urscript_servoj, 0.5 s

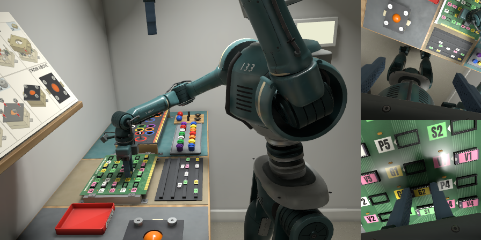R joints 55 40 -68 86 -116 86 -130, 496 -231 908, 0 0 -100, -15 -99 0, 31. L joints 157 4 -117 69 -23 103 -125, 354 0 1438, 0 0 -100, 0 -100 0, 110. Torso joints 507. Base. Camera 339 830 1482, -5 -94 -34, -100 7 -7
servoj([0.9579, 0.7006, -1.1810, 1.4961, -2.0261, 1.5013, -2.2735]) # right
rq_move(184) # right
servoj([2.7315, 0.0711, -2.0407, 1.1992, -0.4050, 1.7895, -2.1750]) # left
rq_move(0) # left
set_torso([0.507])
set_base([0.000, 0.000, 0.0000])

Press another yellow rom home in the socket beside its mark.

servoj([0.9618, 0.7004, -1.1803, 1.4954, -2.0229, 1.5051, -2.2833]) # right
rq_move(156) # right
servoj([2.7307, 0.0710, -2.0413, 1.2007, -0.4056, 1.7876, -2.1750]) # left
set_base([0.000, 0.000, -0.0003])
